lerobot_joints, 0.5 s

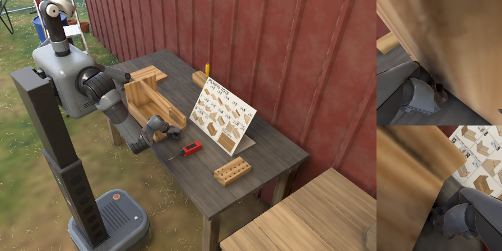R joints 10 29 -58 79 -18 -52 83, 484 -156 775, -1 -6 -100, 98 -18 1, 0, tips 34 62 103, 25 43 64, 6 40 65, -13 37 60. L joints 29 43 -56 60 103 -29 -41, 547 264 781, -13 -20 -97, -84 54 0, 0, tips 31 -60 104, 25 -43 64, 6 -40 65, -13 -37 59. Torso joints 835. Base. Camera -360 -1198 2048, 51 55 -66, 72 -69 -1
{"right_j1.pos": 9.6, "right_j2.pos": 28.8, "right_j3.pos": -58.2, "right_j4.pos": 78.9, "right_j5.pos": -17.6, "right_j6.pos": -52.2, "right_j7.pos": 83.4, "right_grip.pos": 0, "right_thumb_x.pos": 33.6, "right_thumb_y.pos": 62.4, "right_thumb_z.pos": 102.8, "right_index_x.pos": 24.8, "right_index_y.pos": 43.1, "right_index_z.pos": 63.6, "right_middle_x.pos": 5.6, "right_middle_y.pos": 39.8, "right_middle_z.pos": 64.6, "right_ring_x.pos": -13.0, "right_ring_y.pos": 37.3, "right_ring_z.pos": 59.7, "left_j1.pos": 29.4, "left_j2.pos": 43.5, "left_j3.pos": -56.3, "left_j4.pos": 60.2, "left_j5.pos": 103.1, "left_j6.pos": -29.2, "left_j7.pos": -40.7, "left_grip.pos": 0, "left_thumb_x.pos": 30.7, "left_thumb_y.pos": -60.0, "left_thumb_z.pos": 104.4, "left_index_x.pos": 24.8, "left_index_y.pos": -42.5, "left_index_z.pos": 64.3, "left_middle_x.pos": 5.6, "left_middle_y.pos": -39.9, "left_middle_z.pos": 64.8, "left_ring_x.pos": -13.0, "left_ring_y.pos": -37.4, "left_ring_z.pos": 59.3, "t1.pos": 834.8, "forward.pos": 0.0, "left.pos": 0.0, "turn_left.pos": 0.0}

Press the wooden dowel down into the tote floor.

{"right_j1.pos": 9.5, "right_j2.pos": 28.9, "right_j3.pos": -58.0, "right_j4.pos": 79.1, "right_j5.pos": -17.6, "right_j6.pos": -52.2, "right_j7.pos": 82.9, "right_grip.pos": 0, "right_thumb_x.pos": 38.8, "right_thumb_y.pos": 67.7, "right_thumb_z.pos": 99.3, "right_index_x.pos": 24.9, "right_index_y.pos": 42.5, "right_index_z.pos": 63.8, "right_middle_x.pos": 5.6, "right_middle_y.pos": 39.9, "right_middle_z.pos": 64.5, "right_ring_x.pos": -13.2, "right_ring_y.pos": 37.3, "right_ring_z.pos": 59.6, "left_j1.pos": 29.5, "left_j2.pos": 43.3, "left_j3.pos": -56.2, "left_j4.pos": 59.9, "left_j5.pos": 102.7, "left_j6.pos": -29.4, "left_j7.pos": -40.8, "left_grip.pos": 0, "left_thumb_x.pos": 39.8, "left_thumb_y.pos": -69.5, "left_thumb_z.pos": 98.5, "left_index_x.pos": 24.8, "left_index_y.pos": -42.8, "left_index_z.pos": 65.0, "left_middle_x.pos": 5.6, "left_middle_y.pos": -39.9, "left_middle_z.pos": 64.8, "left_ring_x.pos": -13.2, "left_ring_y.pos": -37.5, "left_ring_z.pos": 60.0, "t1.pos": 834.6, "forward.pos": 0.0, "left.pos": 0.0, "turn_left.pos": 0.0}
